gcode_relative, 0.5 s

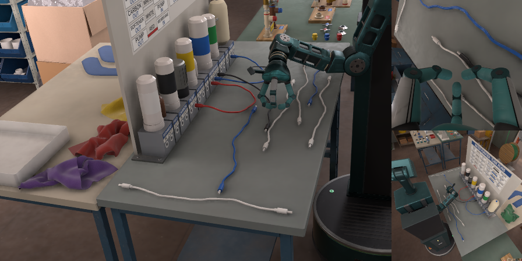R 356 -346 62, 58 3 -82, -82 -5 -58, 21, tips 0 -19 136, 16 9 136, -16 9 137. Base. Camera 1779 -43 850, -80 -33 -50, -32 94 -12

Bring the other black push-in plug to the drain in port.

G91 G1 X17.5 Y-12.1 Z-18.1 A0.0 B0.0 C-1.4 S21.1
M100 (base) -0.2 0.0 -0.1
